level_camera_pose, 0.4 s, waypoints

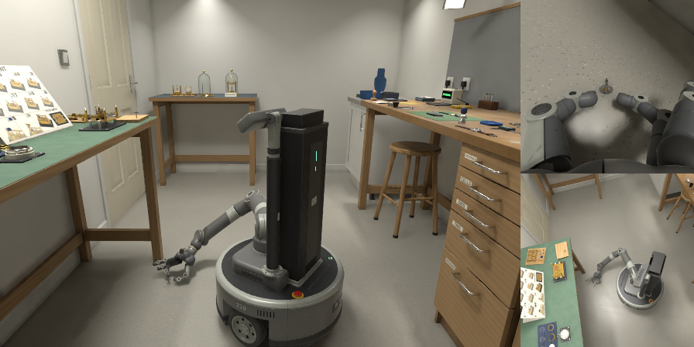R -494 1104 1607, -53 55 -65, -83 -18 52, 30, tips 0 -28 158, 30 125 157, 0 25 161, -30 124 157. Base. Camera 1130, 0 30 96, 100 0 0
R377776652447555435417482552030t500500500i500500500m500500500r500500500 B500500500

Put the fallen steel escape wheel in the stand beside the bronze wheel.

R373779648446555437418482554029i500499500
